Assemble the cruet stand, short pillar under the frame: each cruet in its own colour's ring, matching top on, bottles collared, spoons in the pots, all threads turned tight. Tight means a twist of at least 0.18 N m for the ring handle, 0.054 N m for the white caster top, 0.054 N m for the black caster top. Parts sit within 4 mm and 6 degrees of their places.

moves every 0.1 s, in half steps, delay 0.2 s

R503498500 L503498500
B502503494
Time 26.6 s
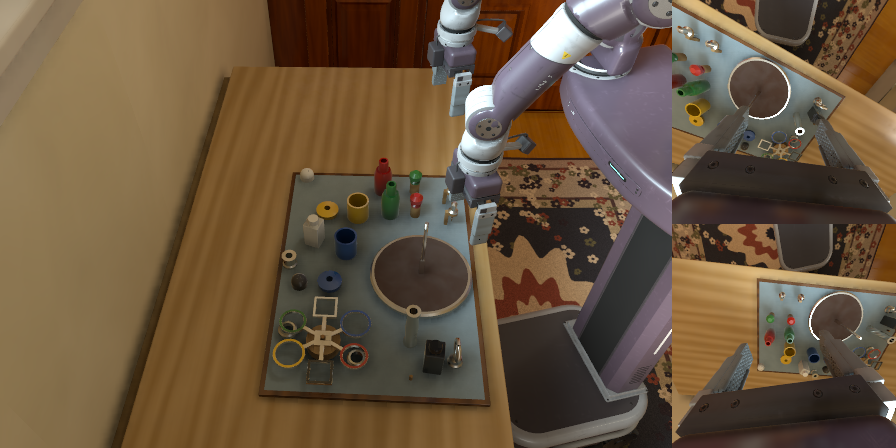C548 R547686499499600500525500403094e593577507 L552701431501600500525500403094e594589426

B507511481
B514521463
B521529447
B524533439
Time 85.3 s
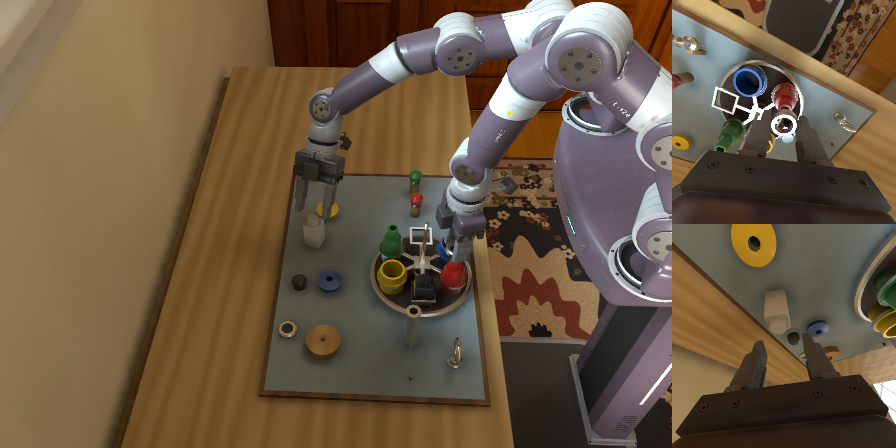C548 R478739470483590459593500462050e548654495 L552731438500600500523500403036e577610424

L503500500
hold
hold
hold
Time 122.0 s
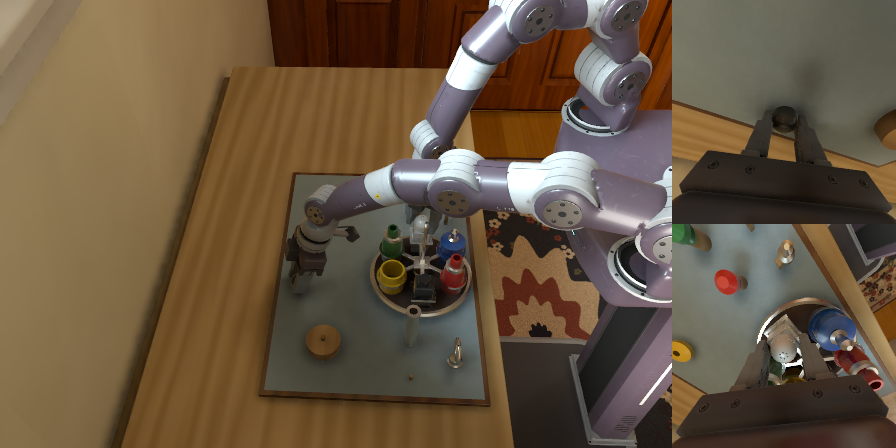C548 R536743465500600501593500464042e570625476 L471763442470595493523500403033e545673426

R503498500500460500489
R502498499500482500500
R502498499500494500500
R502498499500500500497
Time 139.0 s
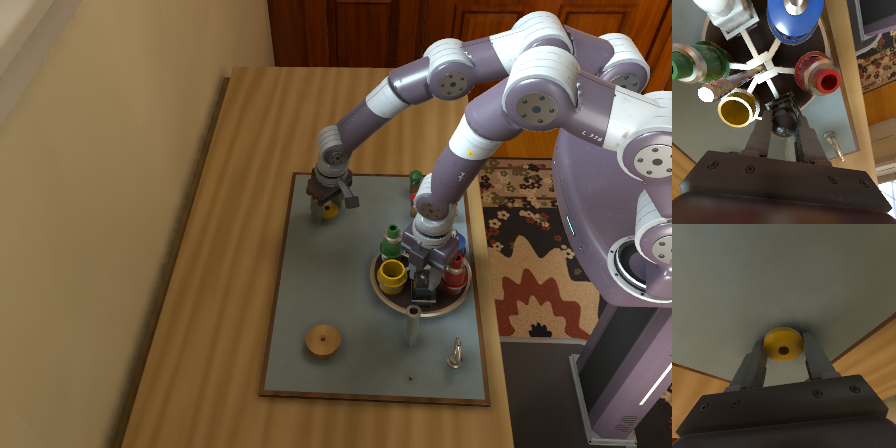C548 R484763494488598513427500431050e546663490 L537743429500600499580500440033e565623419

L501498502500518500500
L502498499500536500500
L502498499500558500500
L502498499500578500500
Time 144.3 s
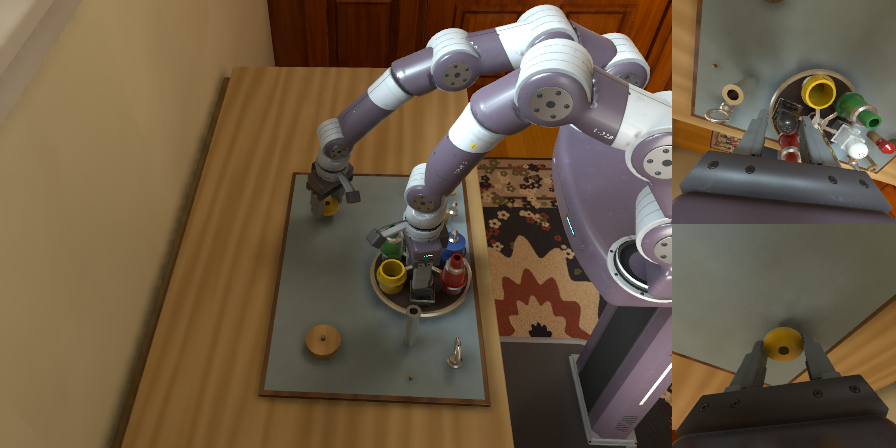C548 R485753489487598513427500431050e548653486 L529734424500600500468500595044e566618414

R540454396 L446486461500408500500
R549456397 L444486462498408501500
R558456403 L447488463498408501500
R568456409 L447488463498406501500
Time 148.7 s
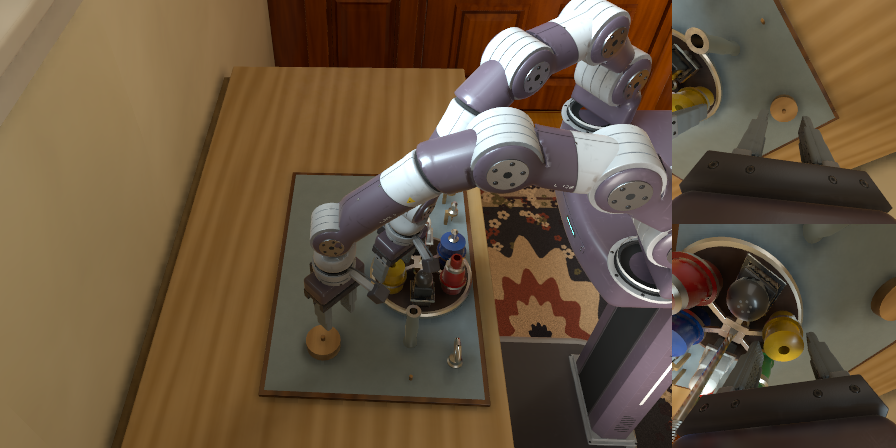C548 R519746439488598513427500431061e566638458 L494730400500600500428500430044e551632400

R504466505
R502448516499506498500
R502436532498516497500 L504496505
R502446563493532495500 L507490512
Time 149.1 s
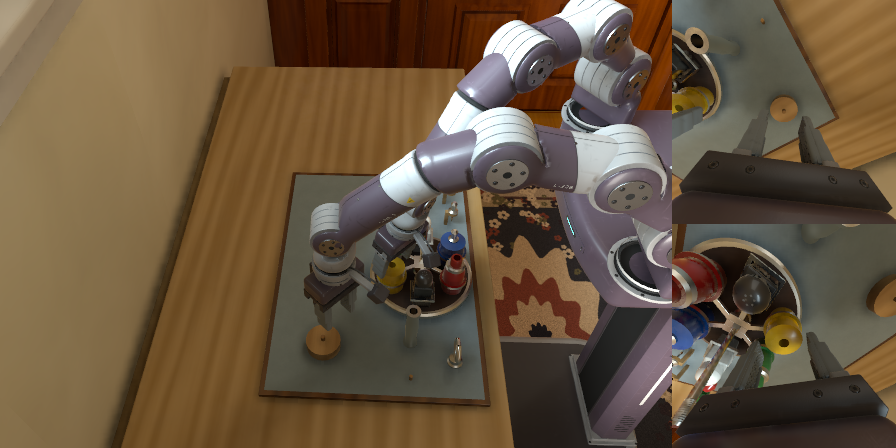C548 R519740440488598513427500431061e568633460 L494730400500600500428500430044e551632400

R502468593489546493483 L513486526
R505492612485554491500 L528488554
R507508617484558492500 L541492583500500500486
R514514617483560495500 L551498602
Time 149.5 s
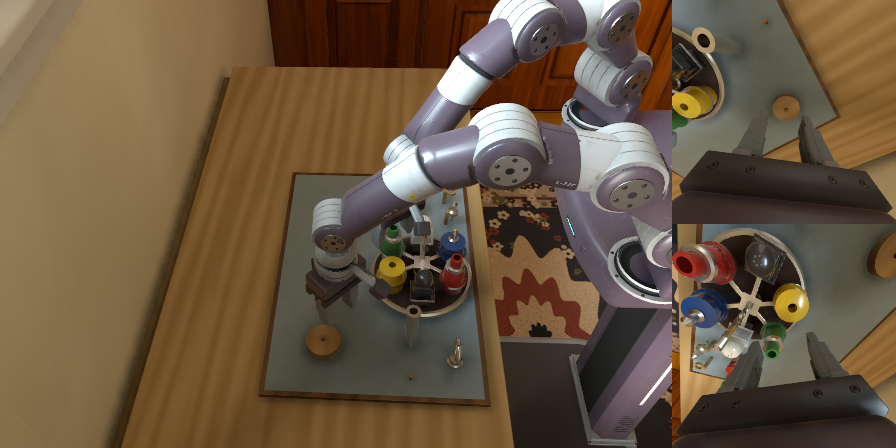C548 R519731454494599508412499452047e567625472 L496729404500600500428500430044e553629403

R521514613485560497500 L559504612
R532516610484560500500 L564508615
R539516607483558501500 L565508614
R548516605484558502500 L570510610502502499500
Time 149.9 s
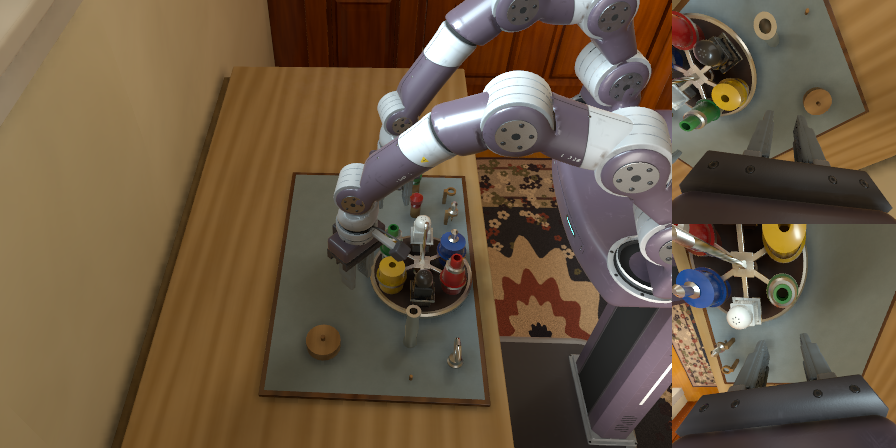C548 R522735479499600496400499494044e567623489 L506729425500600499428499430030e558625416

R551518600485558504500 L575510607
R548520589488552504500 L581510604
R540522573491542505500 L585510601
R529522549495528504500 L590510594
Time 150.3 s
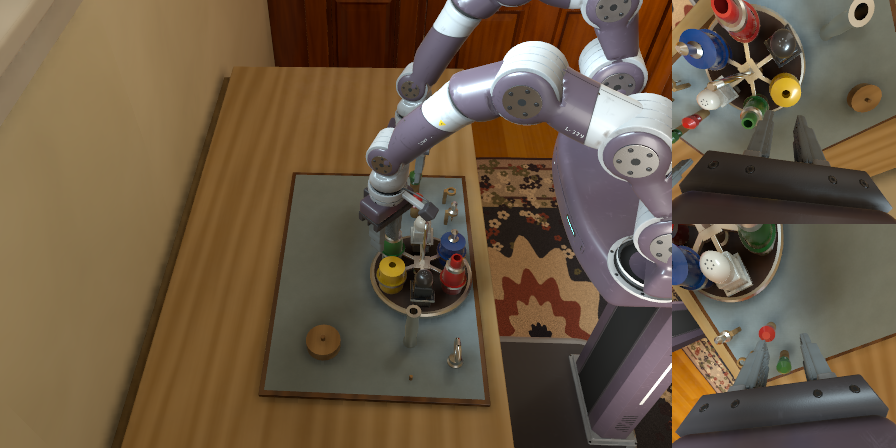C548 R531739501493599485407499536044e572623505 L521731449500600499428499431030e565624429

R517520525498514501500 L592512590
R508512507500506500500 L595516588
L596518585
L587526574
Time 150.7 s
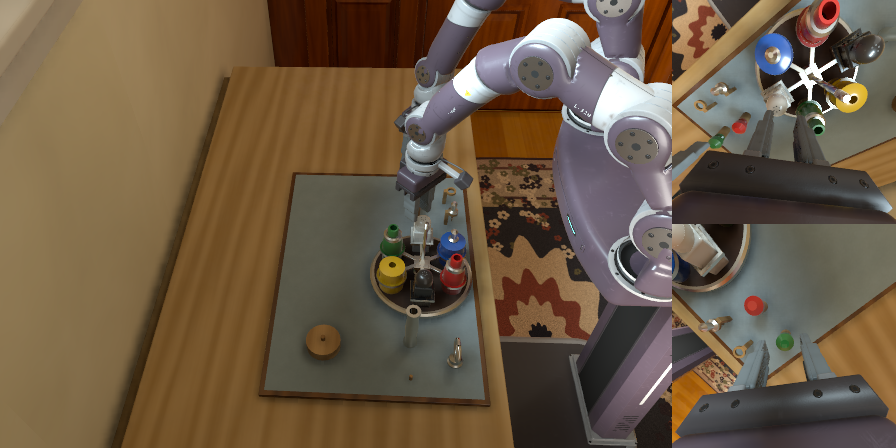C548 R536743510489598482415500552044e573626511 L540734469500600499428499431030e575624442

L576536563502502499500
R502498499 L548536541
L523530520
L509518505
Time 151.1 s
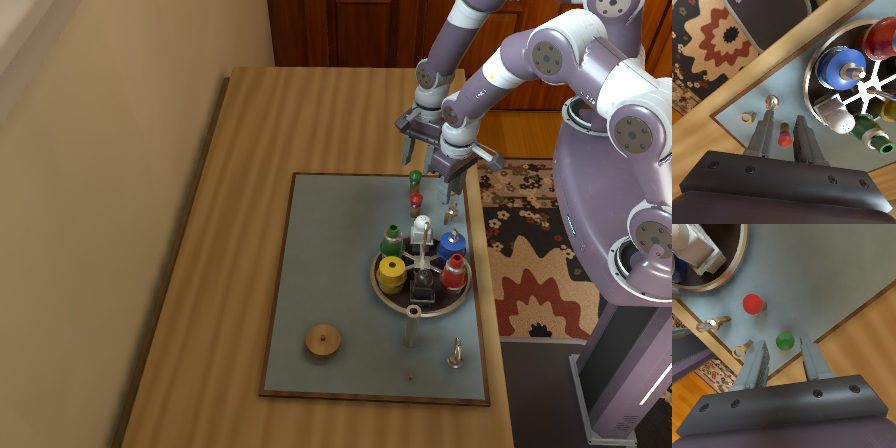C548 R536744511488598482415499553044e573626511 L556740484500600499427499431030e581628451

hold
hold
hold
hold
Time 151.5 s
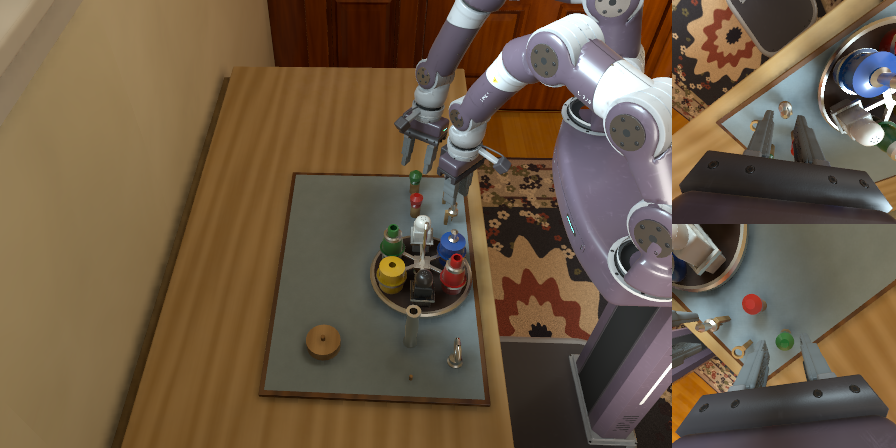C548 R536744510488598482415499553044e573626511 L558744486500600499427500431030e581630453

hold
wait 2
R501498494 L499498496
hold
hold
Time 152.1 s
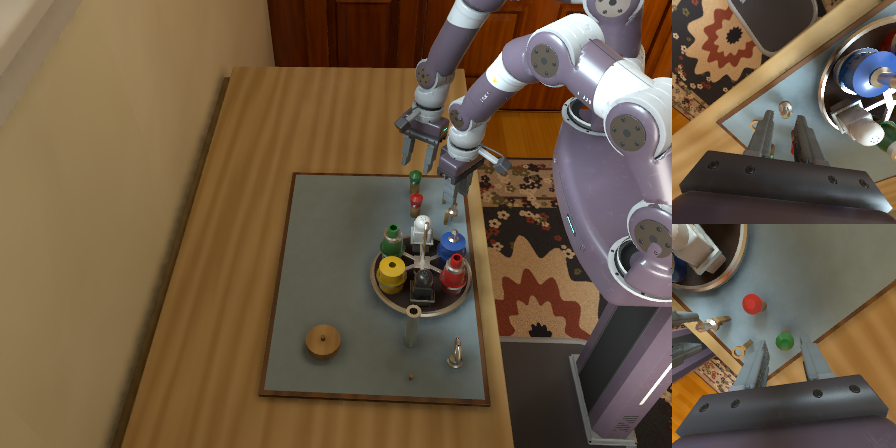C548 R536744510488598482415499553044e573626510 L557743485500600500427500431030e581630452

R500498497
hold
L503500498
L503506498
L502514499
L500528497
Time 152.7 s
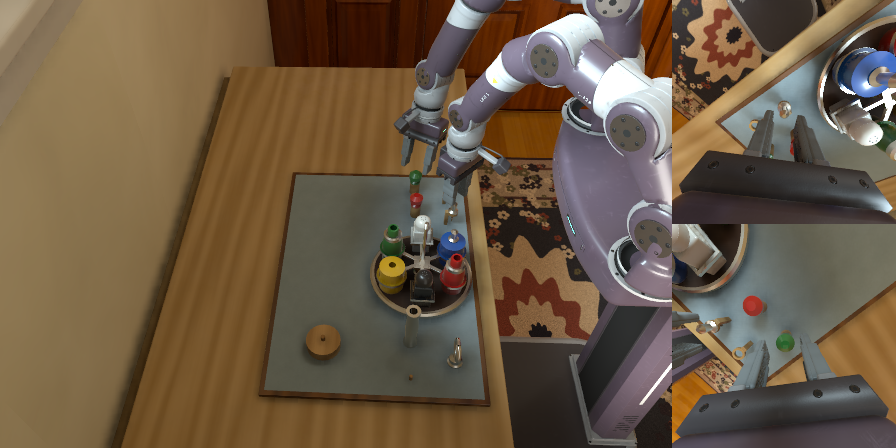C548 R536744510488598482415499553044e573626510 L557744485500600500427500431030e581630452

L502540496
L502536496
L503524498
L503512498
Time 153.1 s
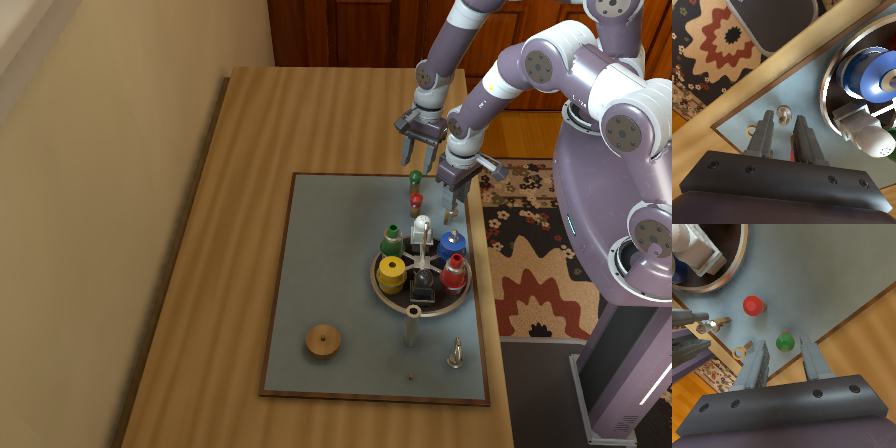C548 R536744510488598482415499553044e573626510 L557751485500600499427500431030e579636454

hold
hold
L502498499500500500470
hold
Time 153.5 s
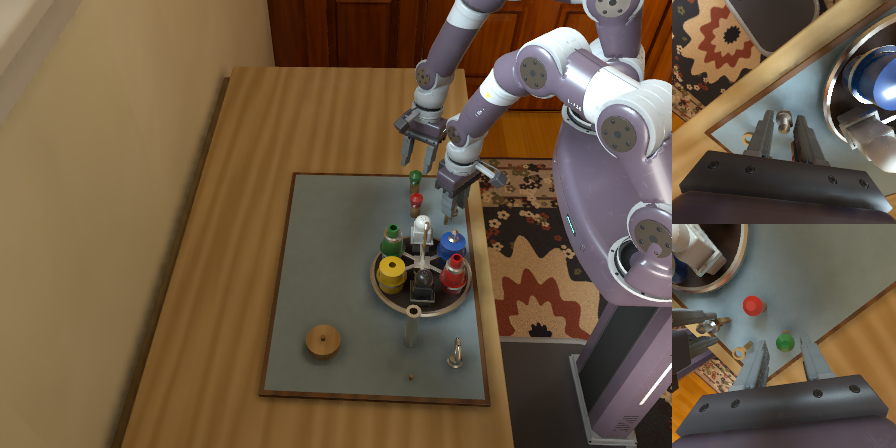C548 R536744510488598482415499553044e573626510 L557753485500600499427500431030e579637455

hold
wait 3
L502490499
L502478499
L502456499
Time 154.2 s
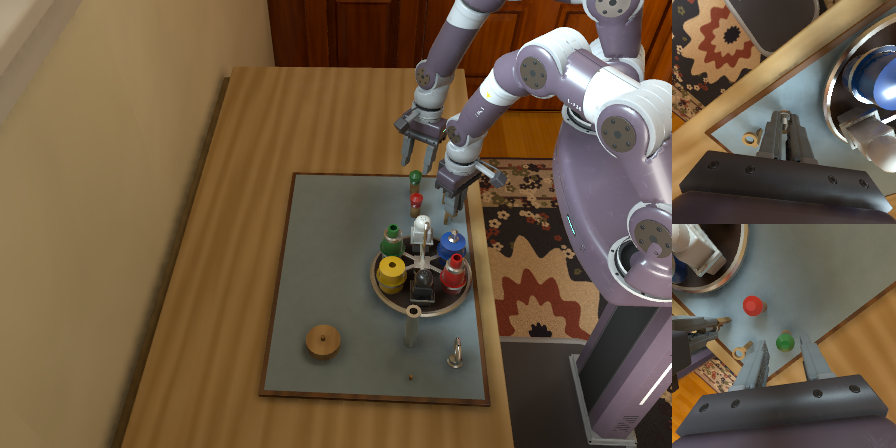C548 R536744510488598482415499553044e573626510 L557753485500600499427500431012e579637455

L500436497
L494412492
L483398485
L462408472
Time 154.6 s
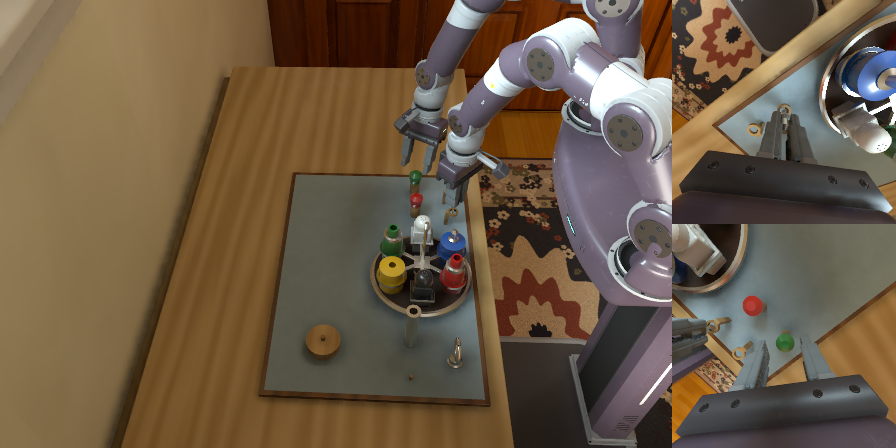C548 R536744510488598482415499553044e573626510 L557743485500600500427500431012e582627451

L439432456
L418462442
L408484430
R502498499 L413498416
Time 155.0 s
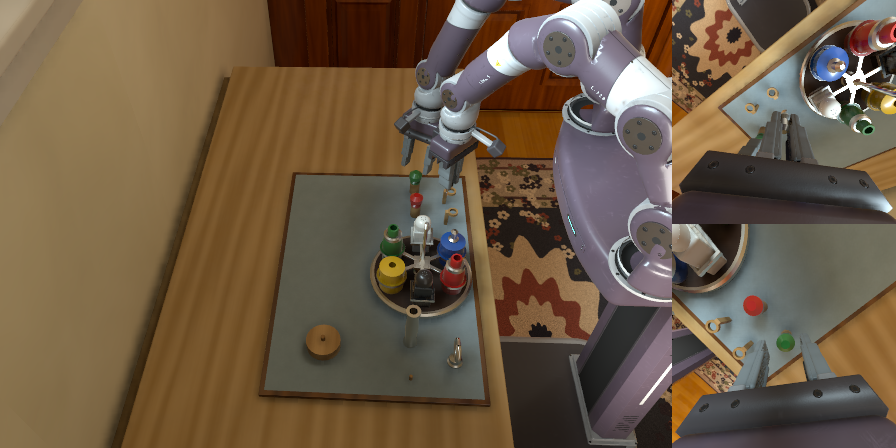C548 R536744510488598482415499553044e573626510 L547726478501600500427500431012e579619441

L424500405
L439500395
L450502389
L460506396
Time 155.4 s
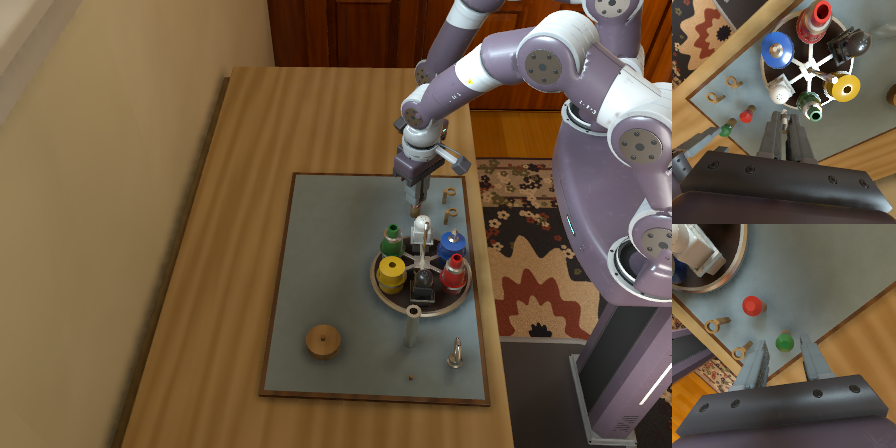C548 R535744510488598482415499553044e573626510 L530725461501600500427501431012e570619431

L469512413
L481516441
L491518466
L499516486
